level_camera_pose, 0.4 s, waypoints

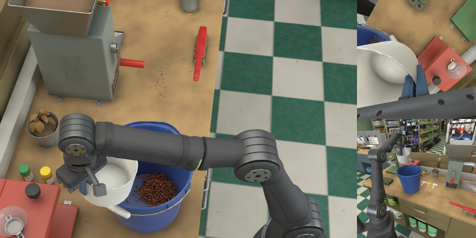R -206 1107 544, -5 100 -5, -67 -7 -74, 2. Camera 2401, 1 83 56, 100 -2 0
R448777386495600495433493426002

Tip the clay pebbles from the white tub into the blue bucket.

R449778386497600497433496426000
